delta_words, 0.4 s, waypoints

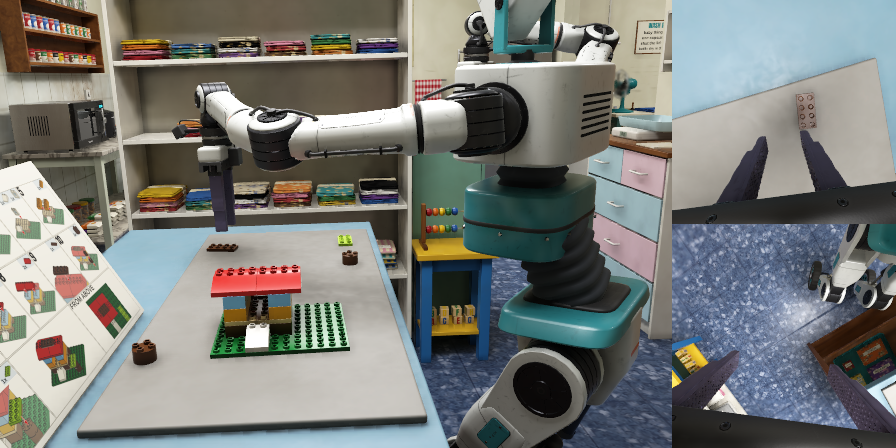R 368 141 1573, 0 100 0, -62 0 -78, 128. L -243 295 1196, 2 100 -1, 11 0 99, 48. Base. Camera 1222, -1 25 97, 100 3 0

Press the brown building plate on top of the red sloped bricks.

R right 0 tipaway 0 L left 21 down 22 away 47 cw 2 tipleft 1 B500500500
